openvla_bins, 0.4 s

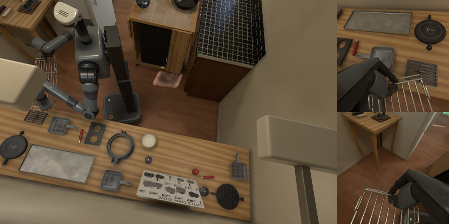R -1044 -457 1348, -41 64 65, -4 -73 69, 0, tips 17 42 122, 24 52 124, 6 45 63, -14 43 57. L -949 -48 1198, -57 -6 82, -30 -91 -27, 0, tips 16 -41 122, 24 -54 125, 6 -45 63, -13 -42 57. Base. Camera 1336, 11 -37 -92

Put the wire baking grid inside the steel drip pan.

128 129 128 128 128 128 0 128 128 128 128 127 128 128 128 128 128 128 128 128 129 128 128 127 127 0 128 128 128 128 128 128 128 128 128 128 128 128 147 130 174
